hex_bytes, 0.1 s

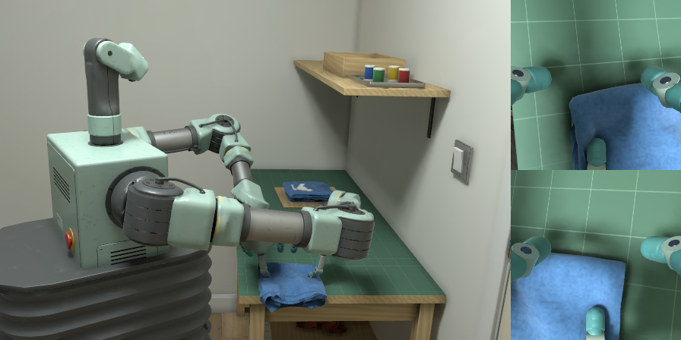R 170 627 1294, -26 83 50, 86 43 -27, 81, tips 0 -49 146, 42 24 147, -42 24 147. L 46 626 1287, 20 83 52, 82 -43 37, 81, tips 0 49 146, 42 -24 147, -43 -24 146. Base. Camera 672, 1 28 96, 100 -3 0

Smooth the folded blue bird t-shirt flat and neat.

80A7FF8148008008006C280080080080080080080080080080D8058098008008006A9800800800800800800800800800800800800
